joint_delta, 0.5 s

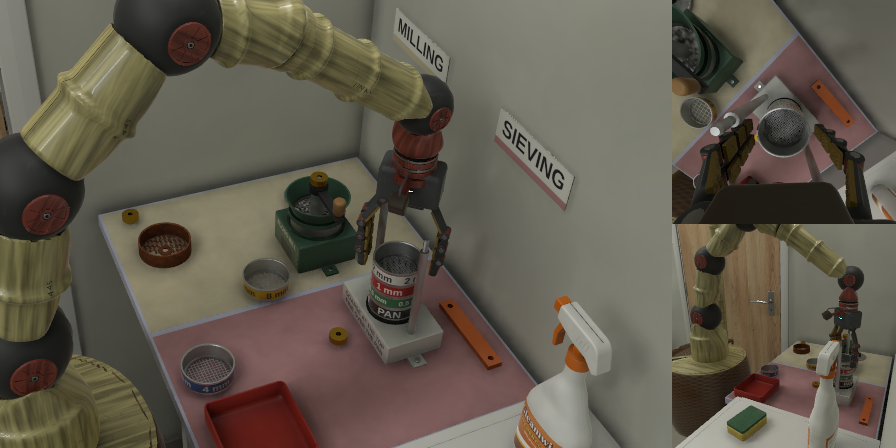R joints -1 12 25 88 0 55 -42, 608 17 142, 0 0 -100, 68 -73 -1, 96. Torso joints 122. Camera -75 -809 1088, 43 64 -64, 86 -51 7

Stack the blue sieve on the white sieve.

R499477474492499558502504
